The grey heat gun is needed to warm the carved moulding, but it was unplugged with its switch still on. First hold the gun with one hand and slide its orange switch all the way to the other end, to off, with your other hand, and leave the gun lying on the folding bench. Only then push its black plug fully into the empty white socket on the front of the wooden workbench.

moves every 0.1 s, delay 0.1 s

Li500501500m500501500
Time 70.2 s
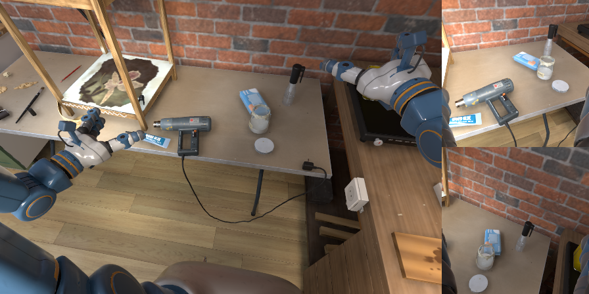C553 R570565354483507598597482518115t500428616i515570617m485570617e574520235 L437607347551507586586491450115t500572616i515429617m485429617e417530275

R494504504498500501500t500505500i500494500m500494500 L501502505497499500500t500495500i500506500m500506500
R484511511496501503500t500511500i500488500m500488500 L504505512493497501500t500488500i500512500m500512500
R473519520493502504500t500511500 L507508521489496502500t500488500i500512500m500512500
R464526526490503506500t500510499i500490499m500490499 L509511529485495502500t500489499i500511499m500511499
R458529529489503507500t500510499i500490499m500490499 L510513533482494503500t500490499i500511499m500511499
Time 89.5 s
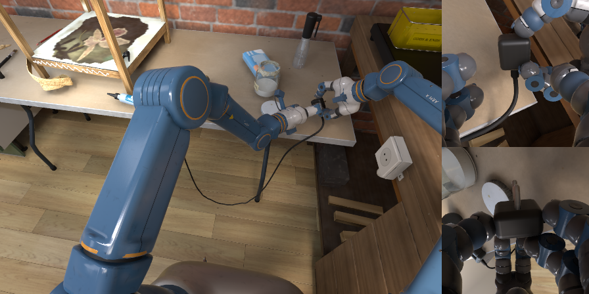C553 R582630394457576548533564430029t500473616i515530618m484519614e606580291 L568631387578516560552429451056t500539616i515461617m485461617e481565325

Rm502503501 L516502510502496503500t500501500
Rt500503499 L513502511t500501500
Ri497491497m501502500 L512502510e506513503
Rt500506498i497490497m501499500 L510502507
Rt500507497m501498499 L506501505
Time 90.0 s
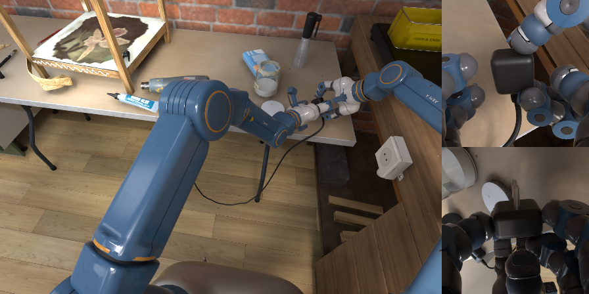C553 R582629394456576548533564430030t500472616i515529618m484520615e606579291 L576633393575517564557433452055t500539616i515462617m485462617e490569323

L504500502
hold
Rt500506498
hold
L499499500t500498500i500503500m500503500
Lt500495500i500505500m500505500
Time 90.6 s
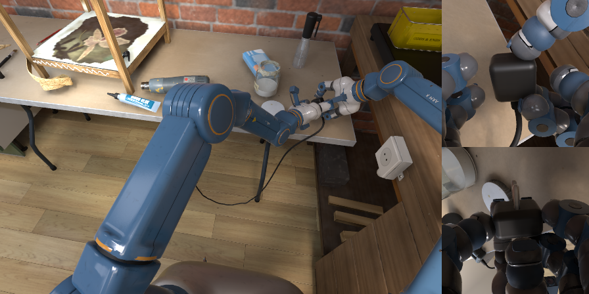C553 R582629394456576548533564430029t500473616i515529618m484519614e606579291 L577633394575517564557433452055t500539616i515462617m485462617e492572324

L499499500
Lt500495500i500505500m500505500
Rt500505498m501500500 Lt500495500i500505500m500505500
Lt500496500i500505500m500505500
Lt500495500i500505500m500505500
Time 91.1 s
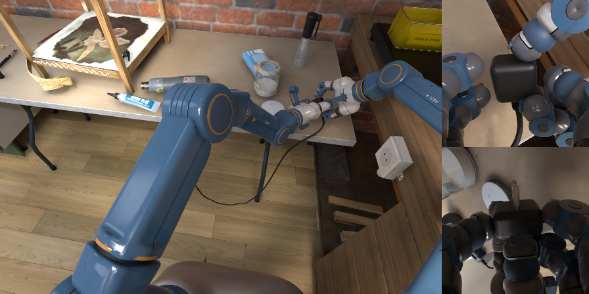C553 R582629394456576548533564430029t500473616i515529618m484519614e606579291 L577633394575517564557433452044t500534616i515468617m485468617e491571324

Lt500496500i500505500m500505500
Lt500496500i500505500m500505500
Lt500496500i500501500m500505500
Lt500500501i500501500m500501500
Lt500490496i500509497m500508497
Lt500481489i500517492m500516492
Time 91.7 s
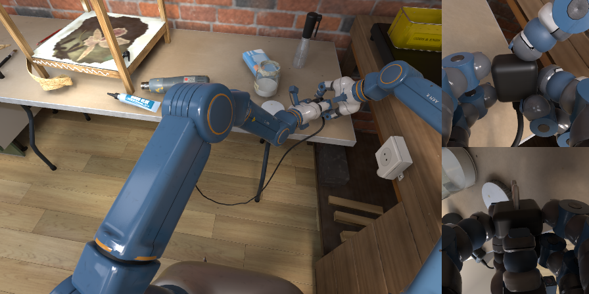C553 R582629394457576549533564430029t500473616i515529618m484519614e606579291 L577633394575517564557433452034t500529616i515472618m485473618e491571324

Rt500504499i498493498 Lt500475483i500523488m500522488
Rt500501500i499498500m501500500
Rt500499500i500501500m500501500 Lt500477485i500523488m500522488
Rt500499500i500501500
Rt500498500i500502500m500502500
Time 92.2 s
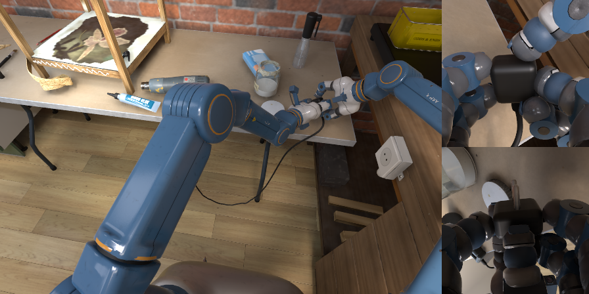C553 R582629394456576549533564430031t500472616i515531618m484520615e606579290 L577633394575518564557433452029t500525614i516473617m485474617e491572324

Rt500497500i500502500m501503500
Rt500494500i500505500m501509501
Rt500489500i500511499m502519502
Rt500490500i500509499m502523502
Ri500505499m502522501
Rm501510501
Rm500501501
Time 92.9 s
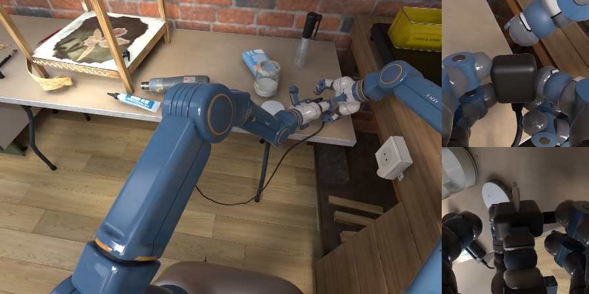C553 R582629394456576549533564430056t500461616i515540618m485540617e606579291 L577633394575517564557433452029t500525614i516473617m485474617e491571324

R500499499m499496501
R503496496
R508491493
R512486489
R514484487
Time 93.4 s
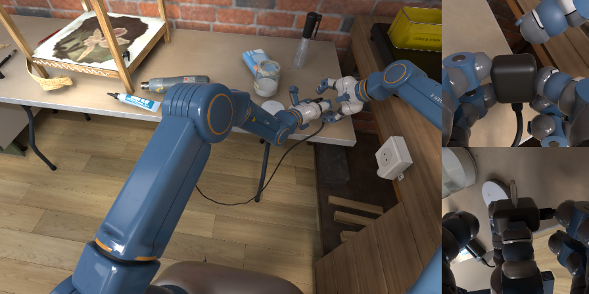C553 R584627392457576549533564430058t500459616i515540617m485540618e607578289 L577633394575517564557433452029t500525614i516473617m485474617e491571324

R516483486
R515483487
R513486489
R509490492
R505494496
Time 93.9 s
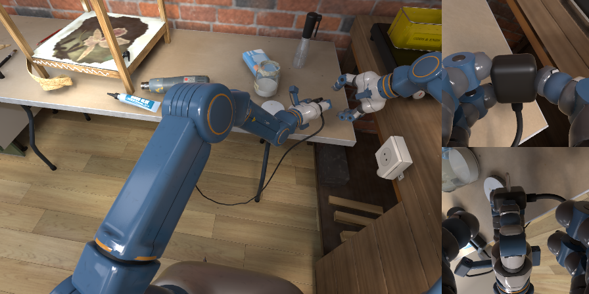C553 R592619386457576549533564430058t500459616i515540617m484540618e611574282 L577633394575517564557433452029t500525614i516473617m485474617e491571324

Lt500478486i500523487m500523487
hold
hold
R503488496
R506475492 L500499499501500500500
R509462489e501488490 L498497493504503501500
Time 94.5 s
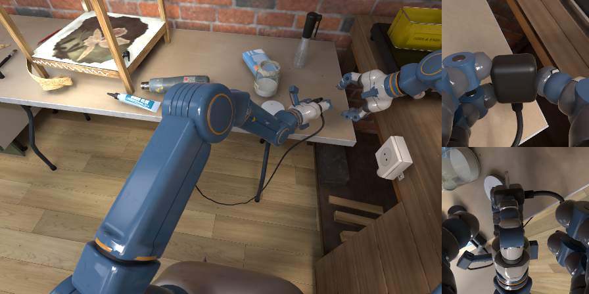C553 R593616384456576548533564430058t500459616i515540617m484540618e611572280 L577633394575518564557433452029t500525614i516473617m485474617e491571323

R511455486e502489490 L497496486508507502500
R512452485e499486491 L496494480512511503500
R511453486 L496494474515514504500
R509460489 L497495472516515504500
R506471492 L499496472516515503500
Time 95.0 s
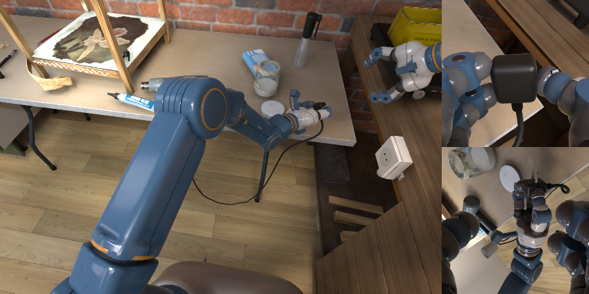C553 R600592377457576549533564430058t500459616i515540617m484540618e611564275 L575631386583511554551445433029t500525614i516473617m485474617e488568324

R503485496 L502498472516516503500
L505499471515517503500
R500499499 L508500470515517502500
L510503469514517502500
L513504469514518502500
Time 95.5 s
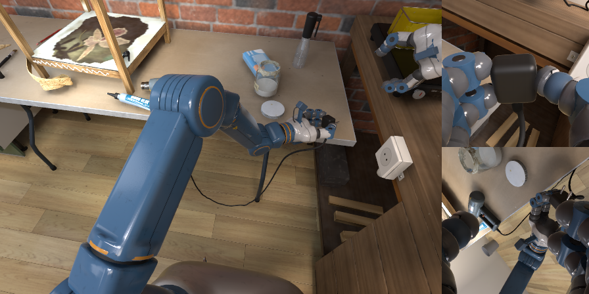C553 R601584375456576549533564430058t500459616i515540617m484540618e610561275 L577630370596503529528472408029t500525614i515473617m485474617e488568324

R500500500 L516505469513518502500
L518507468512518502500
L519508468512518502500
L518507474510516501500
L513505481507512501500
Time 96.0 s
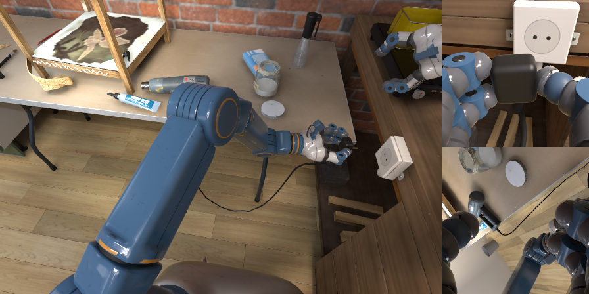C553 R601584375456576549533564430058t500459616i515540617m484540618e610561275 L586633352600504495496496400029t500525614i515473617m485474617e494572322

L507502489
L502500497501502500500
hold
Lt500478487i500524487
hold
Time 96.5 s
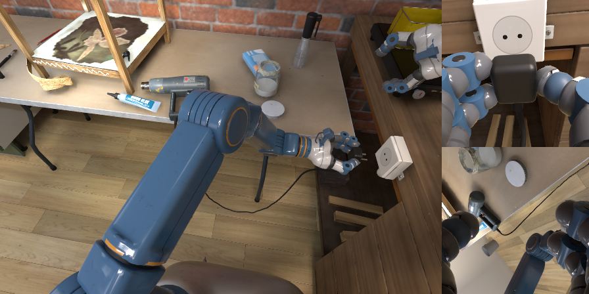C553 R601584375456576549533564430058t500459616i515540617m484540618e610561275 L590635347599505484484503401029t500525614i515473617m484474617e498575322

hold
hold
hold
hold
hold
